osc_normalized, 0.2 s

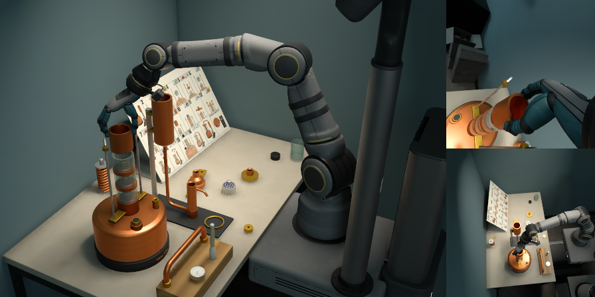R 568 103 1118, 0 0 -100, 81 58 0, 52, tips 13 9 105, 17 74 105, 4 74 105. Base. Camera -235 1093 1841, 39 -75 -53, -89 -46 0

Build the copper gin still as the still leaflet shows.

[0.003, -0.002, -0.013, -0.013, -0.006, 0.000, 0.07, 0.000, 0.000, 0.000, 0.000, 0.000, 0.000, 0.000, 0.000, 0.000, 0.000, 0.000, 0.000]
